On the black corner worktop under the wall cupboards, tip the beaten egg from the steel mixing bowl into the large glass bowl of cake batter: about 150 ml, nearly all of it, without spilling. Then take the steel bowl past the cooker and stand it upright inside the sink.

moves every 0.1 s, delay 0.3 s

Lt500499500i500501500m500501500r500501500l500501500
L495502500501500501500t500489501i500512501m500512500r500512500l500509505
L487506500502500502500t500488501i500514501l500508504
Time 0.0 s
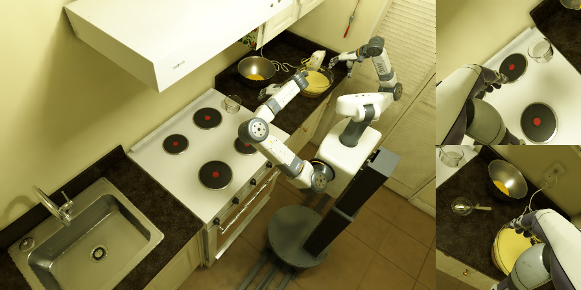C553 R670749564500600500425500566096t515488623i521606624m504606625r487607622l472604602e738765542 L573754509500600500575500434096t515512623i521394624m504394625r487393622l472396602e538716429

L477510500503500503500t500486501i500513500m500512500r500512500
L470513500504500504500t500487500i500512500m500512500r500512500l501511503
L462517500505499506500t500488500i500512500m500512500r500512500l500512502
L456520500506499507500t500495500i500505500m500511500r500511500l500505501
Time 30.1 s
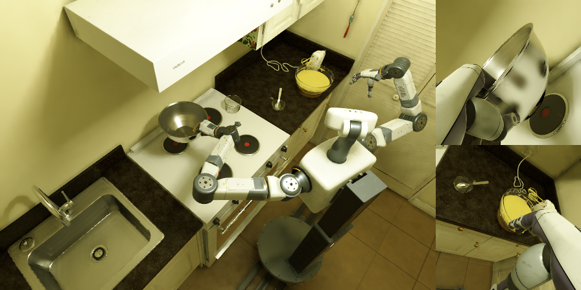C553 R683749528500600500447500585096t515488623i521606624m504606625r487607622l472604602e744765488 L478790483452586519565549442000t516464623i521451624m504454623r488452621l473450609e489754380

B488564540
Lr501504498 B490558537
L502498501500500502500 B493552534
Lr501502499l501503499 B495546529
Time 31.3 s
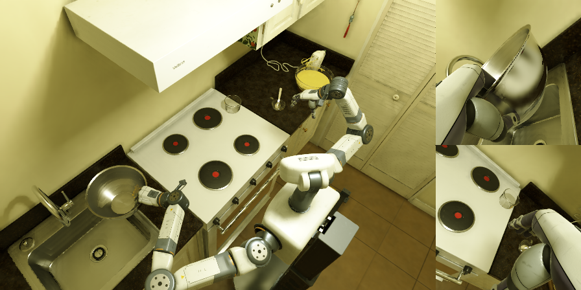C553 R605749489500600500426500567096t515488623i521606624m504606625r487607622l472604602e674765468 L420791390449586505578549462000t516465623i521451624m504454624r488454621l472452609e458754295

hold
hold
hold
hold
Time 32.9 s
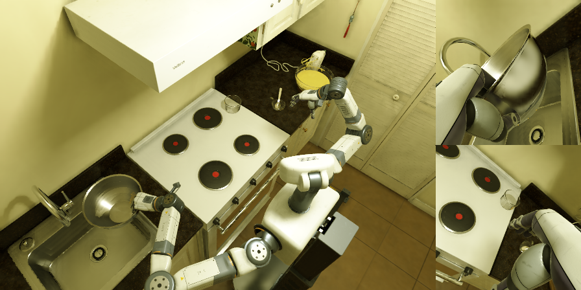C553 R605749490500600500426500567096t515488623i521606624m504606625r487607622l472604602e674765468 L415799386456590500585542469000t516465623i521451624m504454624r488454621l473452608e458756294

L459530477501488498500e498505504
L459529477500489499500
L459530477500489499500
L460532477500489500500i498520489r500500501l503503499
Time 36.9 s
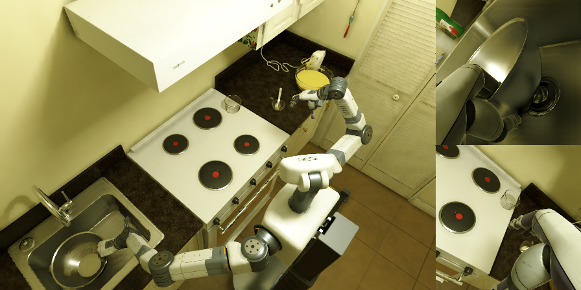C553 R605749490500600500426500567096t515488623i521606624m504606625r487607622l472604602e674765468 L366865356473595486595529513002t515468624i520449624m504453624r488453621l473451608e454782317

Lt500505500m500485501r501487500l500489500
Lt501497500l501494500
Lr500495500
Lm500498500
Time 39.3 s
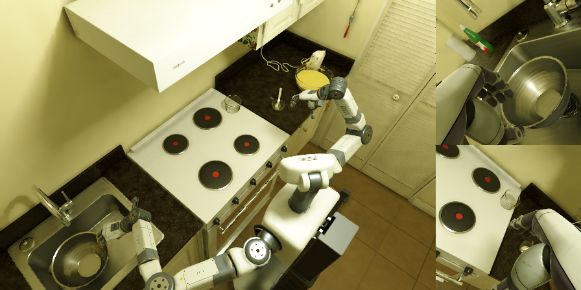C553 R605749489500600500426500567096t515488623i521606624m504606625r487607622l472604602e674765468 L387816358473595486595529513042t515482624i521425625m504425625r488424622l473423610e458760294

hold
hold
hold
hold
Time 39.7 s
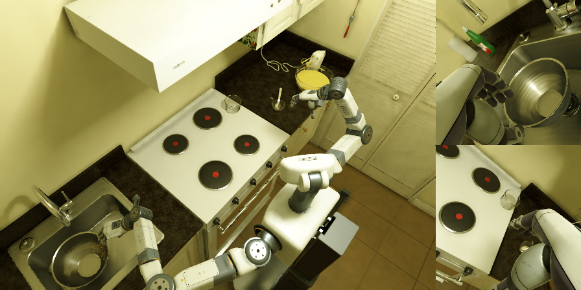C553 R605749489500600500426500567096t515488623i521606624m504606625r487607622l472604602e674765468 L388812359473595486595529513042t515482624i521425625m504425625r488424622l473423610e458759293

hold
hold
hold
hold
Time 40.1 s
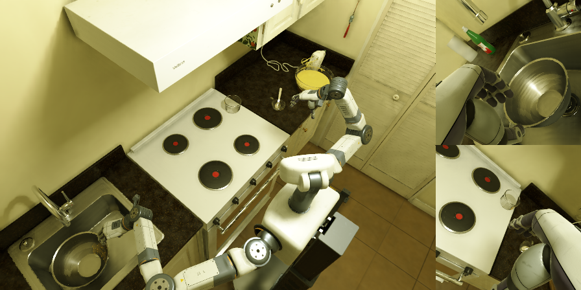C553 R605749489500600500426500567096t515488623i521606624m504606625r487607622l472604602e674765468 L388812359473595486595529513042t515482624i521425625m504425625r488424622l473423610e458759293

hold
hold
hold
hold
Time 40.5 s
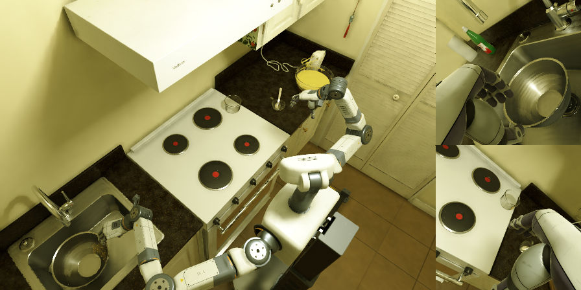C553 R605749489500600500426500567096t515488623i521606624m504606625r487607622l472604602e674765468 L388812359473595486595529513042t515482624i521425625m504425625r488424622l473423610e458759293

hold
hold
hold
hold
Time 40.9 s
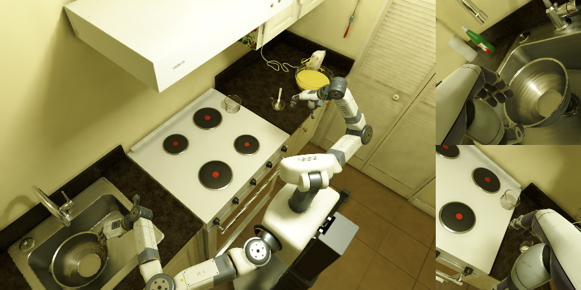C553 R605749489500600500426500567096t515488623i521606624m504606625r487607622l472604602e674765468 L388812359473595486595529513042t515482624i521425625m504425625r488424622l473423610e458759293

hold
hold
hold
hold
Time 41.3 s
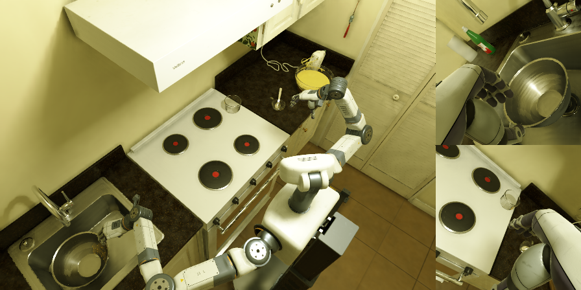C553 R605749489500600500426500567096t515488623i521606624m504606625r487607622l472604602e674765468 L388812359473595486595529513042t515482624i521425625m504425625r488424622l473423610e458759293

done
